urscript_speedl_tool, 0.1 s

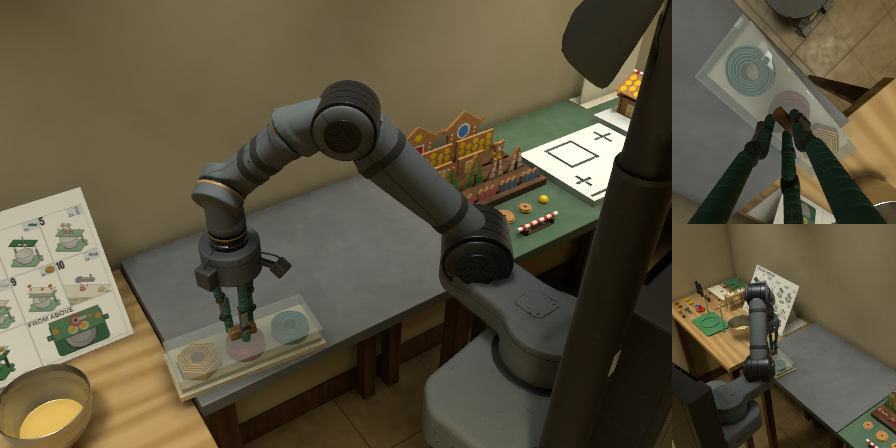R -190 881 855, 0 100 -1, 45 0 -89, 28. Base. Camera 944, -1 61 80, 100 2 0

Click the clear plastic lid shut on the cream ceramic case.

speedl(in_tool([0.000, 0.000, 0.000, 0.00, 0.00, 0.00]), a=5)
rq_move(179)
set_base([0.000, 0.000, 0.00])
